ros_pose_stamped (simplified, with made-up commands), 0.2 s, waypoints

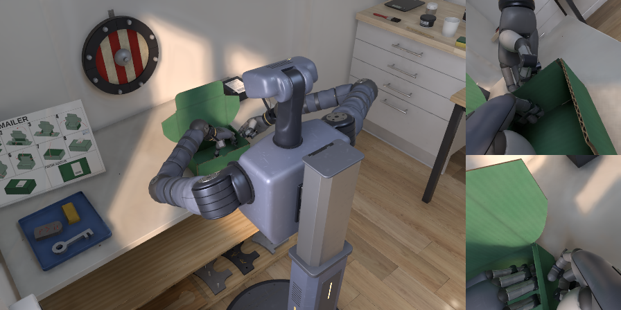R 540 -185 72, 10 87 -48, 81 -35 -47, 30, tips 16 16 107, 16 78 105, 6 44 74, -10 40 66, -21 39 60. L 550 -126 23, 12 -12 -99, -13 98 -13, 96, tips 15 12 123, 21 -101 125, 3 -99 127, -12 -107 122, -28 -104 103. Base. Camera -621 634 1143, 64 -43 -64, -58 -81 -3
right_pose: {position: {x: 0.5403, y: -0.1853, z: 0.0724}, orientation: {x: -0.774, y: -0.374, z: -0.271, w: 0.433}}
right_gripper: {position: 0.0299}
right_thumb: {thumb_x: 0.0164, thumb_y: 0.0160, thumb_z: 0.1070}
right_index: {index_x: 0.0161, index_y: 0.0784, index_z: 0.1055}
right_middle: {middle_x: 0.0058, middle_y: 0.0435, middle_z: 0.0742}
right_ring: {ring_x: -0.0099, ring_y: 0.0399, ring_z: 0.0658}
right_little: {little_x: -0.0209, little_y: 0.0391, little_z: 0.0598}
left_pose: {position: {x: 0.5500, y: -0.1255, z: 0.0226}, orientation: {x: -0.070, y: 0.994, z: -0.062, w: 0.055}}
left_gripper: {position: 0.0960}
left_thumb: {thumb_x: 0.0148, thumb_y: 0.0125, thumb_z: 0.1229}
left_index: {index_x: 0.0211, index_y: -0.1010, index_z: 0.1254}
left_middle: {middle_x: 0.0032, middle_y: -0.0993, middle_z: 0.1269}
left_ring: {ring_x: -0.0125, ring_y: -0.1066, ring_z: 0.1217}
left_little: {little_x: -0.0282, little_y: -0.1038, little_z: 0.1026}
base: {forward: 0.0000, left: 0.0000, turn_left: 0.000}

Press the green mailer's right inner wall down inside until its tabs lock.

right_pose: {position: {x: 0.5390, y: -0.1779, z: 0.0700}, orientation: {x: -0.770, y: -0.378, z: -0.267, w: 0.439}}
right_gripper: {position: 0.0290}
right_thumb: {thumb_x: 0.0163, thumb_y: 0.0165, thumb_z: 0.1070}
right_index: {index_x: 0.0161, index_y: 0.0774, index_z: 0.1085}
right_ring: {ring_x: -0.0100, ring_y: 0.0393, ring_z: 0.0661}
right_little: {little_x: -0.0213, little_y: 0.0384, little_z: 0.0599}
left_pose: {position: {x: 0.5480, y: -0.1382, z: 0.0219}, orientation: {x: -0.065, y: 0.995, z: -0.059, w: 0.054}}
left_gripper: {position: 0.0958}
left_thumb: {thumb_x: 0.0155, thumb_y: 0.0121, thumb_z: 0.1233}
left_index: {index_x: 0.0217, index_y: -0.1019, index_z: 0.1250}
left_middle: {middle_x: 0.0043, middle_y: -0.1108, middle_z: 0.1243}
left_ring: {ring_x: -0.0124, ring_y: -0.1061, ring_z: 0.1217}
left_little: {little_x: -0.0283, little_y: -0.1040, little_z: 0.1027}
base: {forward: -0.0001, left: 0.0000, turn_left: 0.000}
